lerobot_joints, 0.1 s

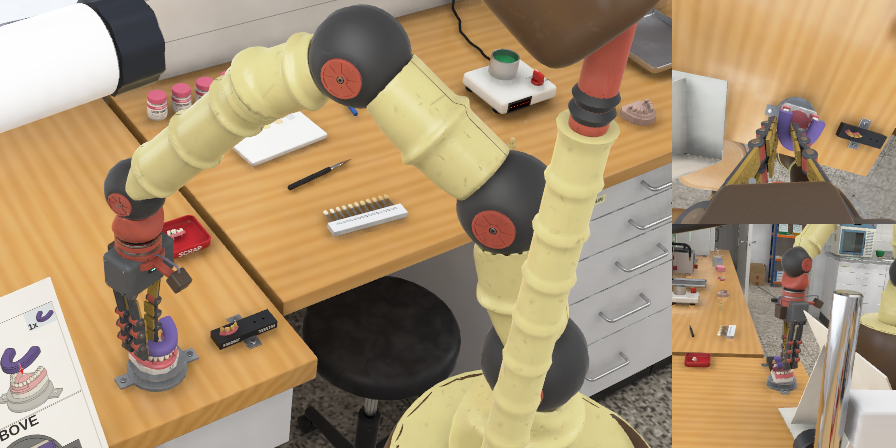R joints -14 19 27 95 0 39 13, 572 136 86, 0 0 -100, 1 -100 0, 20. Torso joints 281. Base. Camera -288 929 1288, 43 -64 -64, -79 -61 8
{"j1.pos": -13.9, "j2.pos": 18.5, "j3.pos": 27.3, "j4.pos": 94.9, "j5.pos": 0.3, "j6.pos": 39.2, "j7.pos": 13.0, "grip.pos": 15, "t1.pos": 281.4, "forward.pos": 0.0, "left.pos": 0.0, "turn_left.pos": 0.0}

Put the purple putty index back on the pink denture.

{"j1.pos": -14.0, "j2.pos": 19.0, "j3.pos": 27.3, "j4.pos": 94.6, "j5.pos": 0.3, "j6.pos": 39.5, "j7.pos": 13.4, "grip.pos": 13, "t1.pos": 281.4, "forward.pos": -0.1, "left.pos": 0.0, "turn_left.pos": 0.0}
